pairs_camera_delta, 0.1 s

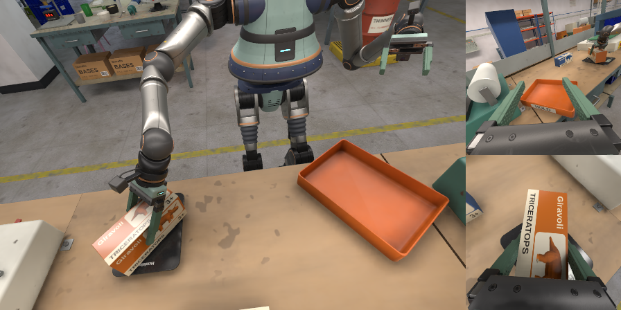R -230 184 541, -29 91 29, -79 -40 46, 74. L 443 -222 568, -42 79 -45, -86 -20 47, 80. Camera 1377, -10 -67 -74

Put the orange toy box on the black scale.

R: position x=+0 y=+2 z=+2 rotation rx=+0.0 ry=+0.0 rz=+0.1 grip=-2 | L: position x=+0 y=+0 z=+0
